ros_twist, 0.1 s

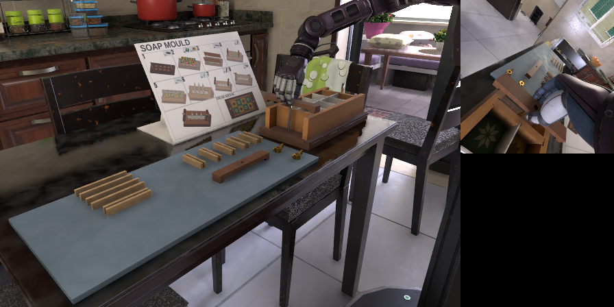R 272 -403 883, 2 2 -100, 85 53 3, 22, tips 12 21 105, 17 55 106, 3 55 105, -11 54 102, -23 52 91. Base. Camera 719 471 1166, -27 -87 -42, -96 30 -1

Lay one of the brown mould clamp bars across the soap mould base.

twist: {linear: {x: 0.000, y: -0.001, z: -0.022}, angular: {x: 0.00, y: 0.00, z: 0.00}}
gripper: {position: 0.006}
thumb: {thumb_x: 0.004, thumb_y: 0.043, thumb_z: -0.030}
index: {index_x: -0.009, index_y: -0.031, index_z: -0.010}
middle: {middle_x: 0.000, middle_y: -0.012, middle_z: 0.000}
ring: {ring_x: 0.002, ring_y: -0.012, ring_z: 0.000}
little: {little_x: 0.000, little_y: 0.000, little_z: 0.000}
cmd_vel: {linear: {x: 0.000, y: 0.000}, angular: {z: 0.00}}
